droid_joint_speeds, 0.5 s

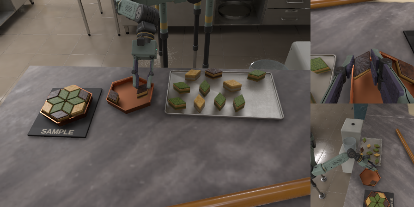R joints 83 91 -75 101 -117 61 39, 829 -332 951, 76 -22 -61, -28 -96 1, 33. Torso joints 578. Camera 1503 -343 1541, -69 5 -72, 15 99 -7

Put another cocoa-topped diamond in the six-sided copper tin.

[0.02, -0.09, -0.08, 0.05, -0.12, -0.05, 0.04, 0.75, 0.000]
